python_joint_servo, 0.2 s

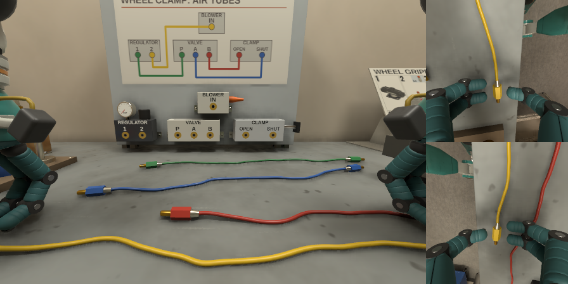R joints 100 85 -78 139 96 -85 70, 325 -245 15, -11 -9 -99, 99 11 -12, 29, tips 0 -24 130, 12 23 130, -12 23 131. L joints 89 81 -64 139 95 -92 74, 324 234 13, -11 9 -99, -99 10 12, 29, tips 0 23 130, 12 -24 132, -12 -23 131. Torso joints 405. Base. Head 0 12. Camera 192 0 137, 98 0 -21, 0 -100 0
right.servo_j([1.752, 1.486, -1.353, 2.433, 1.679, -1.490, 1.220])
right.gripper.move(0.029)
right.move_thumb(0.000, -0.024, 0.130)
right.move_index(0.012, 0.023, 0.130)
right.move_middle(-0.012, 0.023, 0.131)
left.servo_j([1.552, 1.411, -1.109, 2.432, 1.650, -1.602, 1.284])
left.gripper.move(0.029)
left.move_thumb(0.000, 0.023, 0.130)
left.move_index(0.012, -0.024, 0.132)
left.move_middle(-0.012, -0.023, 0.131)
torso.move(0.405)
base.move(0.000, 0.000, 0.000)
head.move(0.001, 0.209)

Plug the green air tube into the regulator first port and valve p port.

right.servo_j([1.805, 1.492, -1.312, 2.349, 1.765, -1.549, 1.144])
right.move_index(0.012, 0.023, 0.131)
right.move_middle(-0.012, 0.022, 0.131)
left.servo_j([1.619, 1.388, -1.073, 2.375, 1.735, -1.655, 1.293])
left.move_thumb(0.000, 0.024, 0.130)
left.move_index(0.012, -0.023, 0.131)
